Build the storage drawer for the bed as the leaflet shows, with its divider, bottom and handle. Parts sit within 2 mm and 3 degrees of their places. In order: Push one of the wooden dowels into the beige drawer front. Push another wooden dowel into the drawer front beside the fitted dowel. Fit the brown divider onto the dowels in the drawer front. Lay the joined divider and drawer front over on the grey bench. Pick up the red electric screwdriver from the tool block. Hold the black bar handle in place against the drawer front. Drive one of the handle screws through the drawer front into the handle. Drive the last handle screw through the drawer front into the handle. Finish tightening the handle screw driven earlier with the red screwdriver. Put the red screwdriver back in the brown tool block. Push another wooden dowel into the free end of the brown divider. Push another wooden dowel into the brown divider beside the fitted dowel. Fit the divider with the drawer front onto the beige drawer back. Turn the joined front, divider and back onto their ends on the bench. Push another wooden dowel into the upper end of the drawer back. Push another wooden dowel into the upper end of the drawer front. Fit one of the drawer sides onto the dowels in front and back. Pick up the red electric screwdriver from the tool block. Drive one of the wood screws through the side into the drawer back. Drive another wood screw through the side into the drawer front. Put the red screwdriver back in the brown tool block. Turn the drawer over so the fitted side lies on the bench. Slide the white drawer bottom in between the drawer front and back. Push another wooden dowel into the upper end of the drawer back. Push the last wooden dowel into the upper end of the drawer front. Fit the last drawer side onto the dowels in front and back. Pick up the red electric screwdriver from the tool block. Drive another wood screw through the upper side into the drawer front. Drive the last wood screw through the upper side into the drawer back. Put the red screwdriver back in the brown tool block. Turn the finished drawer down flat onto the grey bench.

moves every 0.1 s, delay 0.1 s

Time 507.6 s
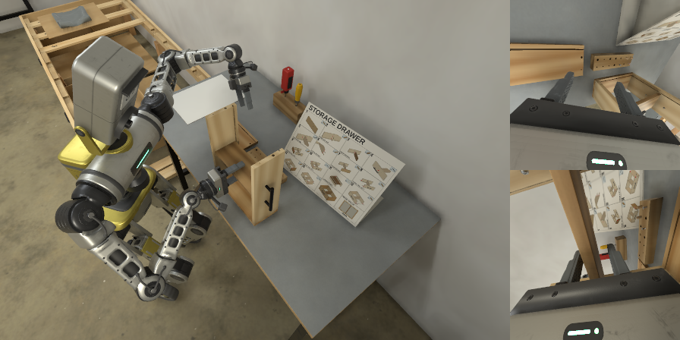C553 R487702403580500559500600500045e413730311 L490700484523588458542452423075e409672521

R475500482e479499481
R481500486e484498484
R488500491e489499490
R494500496e495500496
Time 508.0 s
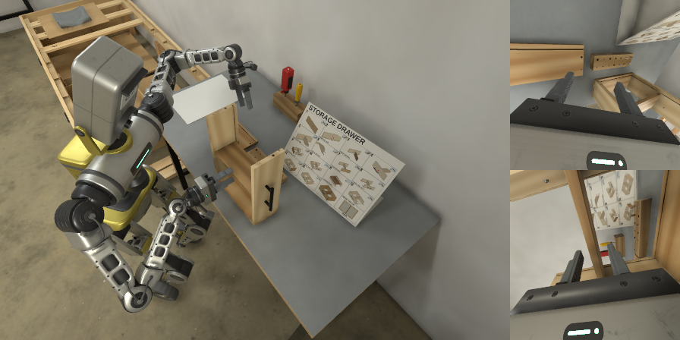C553 R478702397581500559500600500045e406730304 L490700484523588458542452423075e409672521

Re499500499
hold
hold
R500494493501501495500 L504501508503498497520
R500488484501502489500 L509502519507496493500
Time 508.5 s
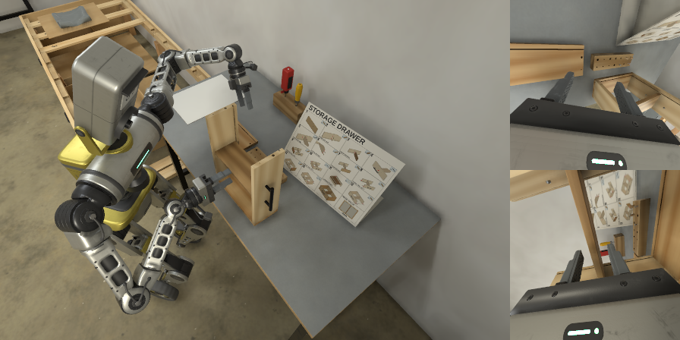C553 R478702396581499559501600500045e405730303 L490700484524588458542452423075e409672521

R498479470501502480500 L515502534514494487500
R496472460501502472500 L520503547520492483500
R493470454498502468500 L520502556525493481500
R492471452494501467500 L518501560529495482500
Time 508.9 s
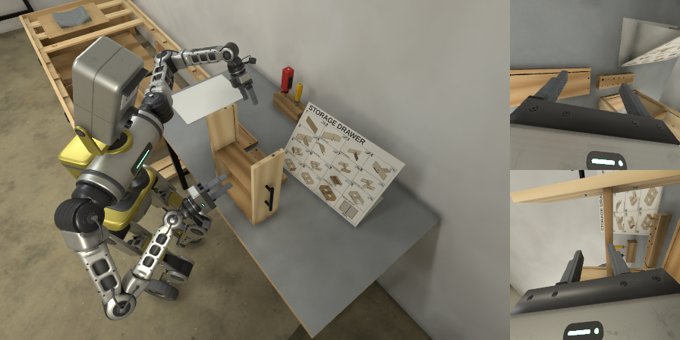C553 R477693385579477557527596501045e393731300 L496701497541588477541460418095e405672520

R492474450489501468500e462509518 L514499560532497484500e484503497
R492476448486501470500e478505513 L511497557533500486500e485504497
R492477447481501472500e493497497 L508495554533503489500e486501497
R492478446477501474500e503489481 L505494551534505492500e486499497
